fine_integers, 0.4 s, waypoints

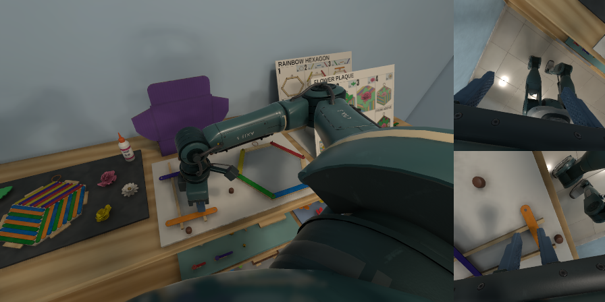R 362 -197 62, 0 0 -100, -83 55 0, 26. L 275 220 332, 0 0 -100, 0 -100 0, 110. Base. Head -41 42. Camera 92 -55 524, 56 -49 -67, -66 -75 0
36216,-19749,6216,14875,-27666,8,2598,27523,21965,33153,31413,-9,-9,11000,0,0,0,-7209,7359

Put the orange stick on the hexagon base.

36996,-16389,4603,17421,-26100,44,2598,27524,21959,33153,31406,-11,-12,11000,-11,-5,0,-7205,7359
